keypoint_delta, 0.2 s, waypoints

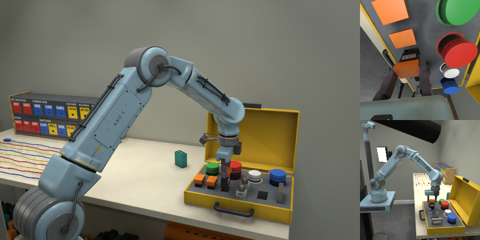R 151 430 909, 0 100 0, 37 0 93, 44. Base. Camera 544, -1 27 96, 100 2 0

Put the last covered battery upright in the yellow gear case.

R500504500504500509496500491 B500500500
